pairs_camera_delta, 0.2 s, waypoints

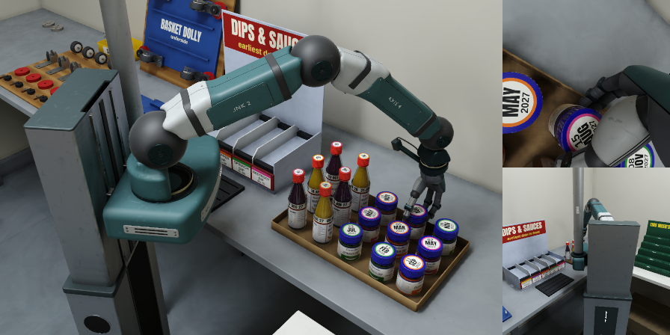R 409 116 1352, -37 90 24, 73 12 67, 64, tips 15 7 124, 24 85 126, 6 85 125. Base. Camera 963, -3 -81 -58

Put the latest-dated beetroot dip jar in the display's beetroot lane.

position x=+0 y=+0 z=+0 grip=-16 thumb thumb_x=+1 thumb_y=+11 thumb_z=-1 index index_x=+0 index_y=-1 index_z=+0 middle middle_x=+0 middle_y=-2 middle_z=+0
